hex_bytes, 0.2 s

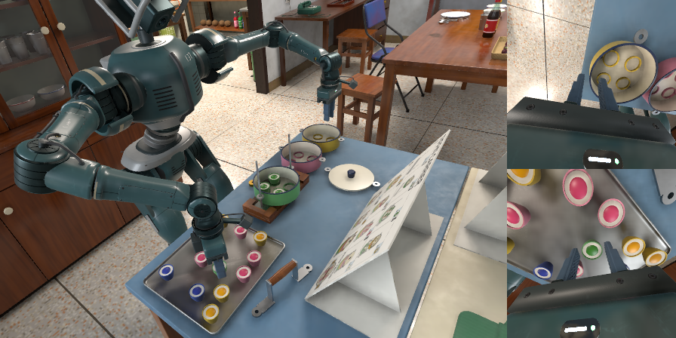R -154 630 509, 0 100 1, 29 1 -96, 47. L 233 578 1142, -1 100 -1, -60 -1 -80, 27. Base. Camera 667, -6 57 82, 99 11 0

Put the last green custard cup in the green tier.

80180082F800800800B8E800800800800800800C20800800800
